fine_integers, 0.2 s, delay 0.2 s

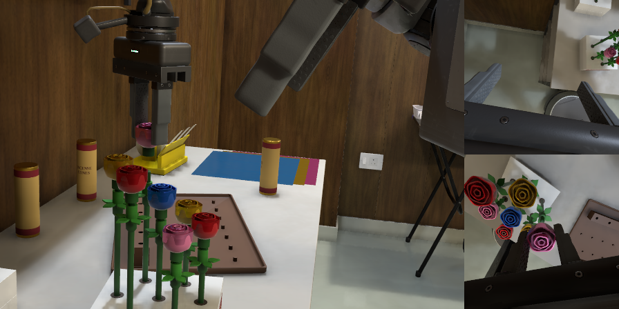R 566 -94 285, 0 0 -100, 51 -86 0, 35. L 509 312 408, 45 -22 -87, -45 -89 0, 110. Base. Camera 617 683 451, -20 -95 -24, -98 19 6
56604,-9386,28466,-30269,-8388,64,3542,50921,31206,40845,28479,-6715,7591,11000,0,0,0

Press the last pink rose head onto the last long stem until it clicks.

56648,-9381,27528,-30271,-8389,65,49,50914,31198,40853,28480,-6716,7593,11000,0,0,-4
